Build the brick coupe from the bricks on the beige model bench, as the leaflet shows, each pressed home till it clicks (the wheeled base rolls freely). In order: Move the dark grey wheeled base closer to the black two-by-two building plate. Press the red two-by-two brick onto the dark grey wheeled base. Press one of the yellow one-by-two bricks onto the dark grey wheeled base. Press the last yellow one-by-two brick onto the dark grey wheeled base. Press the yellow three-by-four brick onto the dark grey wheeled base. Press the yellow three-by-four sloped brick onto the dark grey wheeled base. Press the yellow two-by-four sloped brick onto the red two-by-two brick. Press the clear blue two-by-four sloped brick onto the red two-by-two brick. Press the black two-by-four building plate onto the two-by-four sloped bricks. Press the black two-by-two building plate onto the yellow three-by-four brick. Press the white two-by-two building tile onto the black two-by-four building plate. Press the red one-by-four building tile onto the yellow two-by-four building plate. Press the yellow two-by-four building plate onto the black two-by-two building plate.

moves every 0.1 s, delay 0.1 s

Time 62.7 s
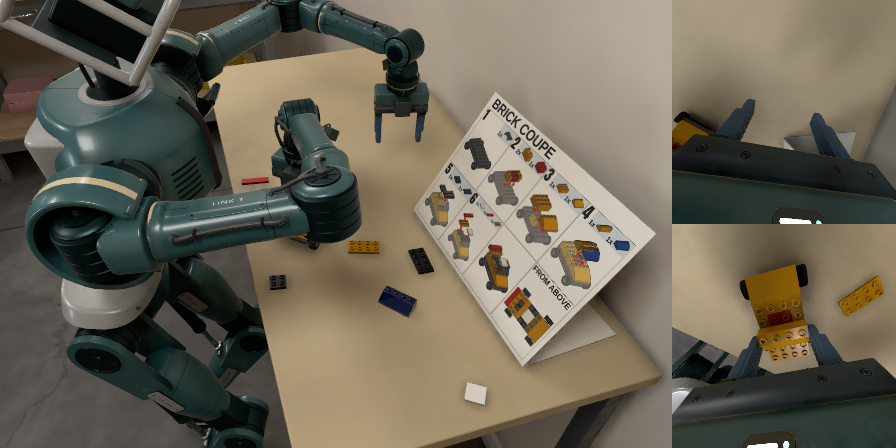C544 R487687458499600500589501455063e502619386 L538676505500600500600500502078e478619550

R500512500e500501502
R500512499
R499514498
R499516498
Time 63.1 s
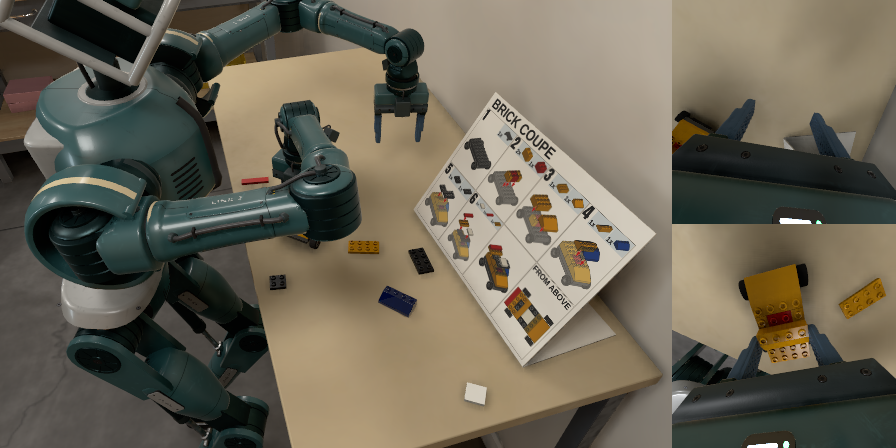C544 R487688459499600500589501455063e502618386 L538676505500600500600500502078e478619550

hold
L501501501
hold
hold
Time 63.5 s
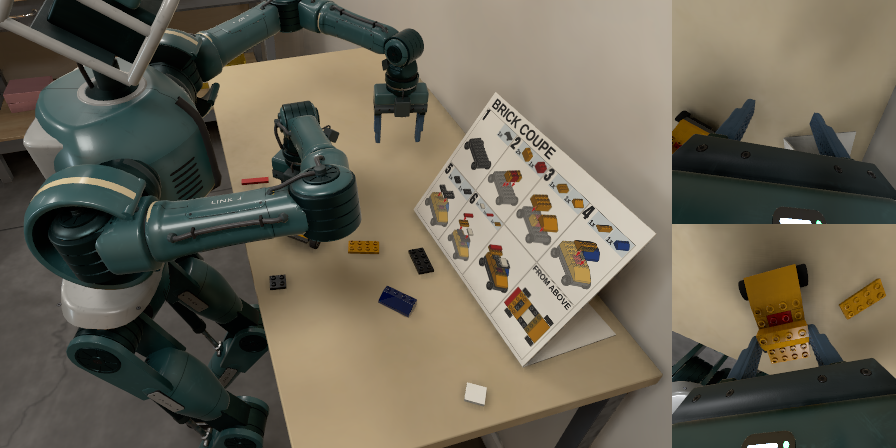C544 R487688459500600501589501455063e502618386 L538676505500600500600500502078e478619550

R499507498
R499501498498500501515
R499499499
hold
